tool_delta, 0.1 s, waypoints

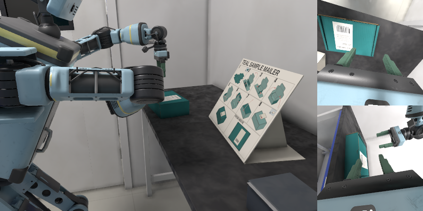R -85 280 1102, 44 5 90, 1 -100 5, 50. L 4 228 1300, 1 100 -1, -22 1 97, 80. Base. Camera 1235, -1 30 95, 100 5 0

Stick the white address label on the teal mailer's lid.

R501500500500499500500 L497508495499500500500 B500500500
